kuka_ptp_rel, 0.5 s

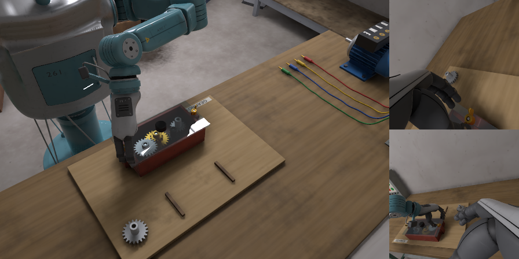R joints 99 63 -20 117 -69 91 -92, 436 -205 294, -12 82 -56, 98 0 -21, 96, tips 15 -12 123, 21 106 124, 4 106 125. L joints 124 18 -90 88 78 -70 50, 624 2 90, -1 0 -100, -92 40 1, 38, tips 15 -18 125, 24 -72 125, 6 -71 126. Torso joints 127. Camera 1074 -132 655, -55 39 -74, 56 83 3

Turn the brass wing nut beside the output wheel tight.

L: PTP_REL {A1 -0.11, A2 1.16, A3 0.11, A4 1.97, A5 -0.38, A6 0.46, A7 -0.28}
L: GRIP(19.0)
L: SET_thumb({thumb_x 0.6, thumb_y -4.1, thumb_z -1.0})
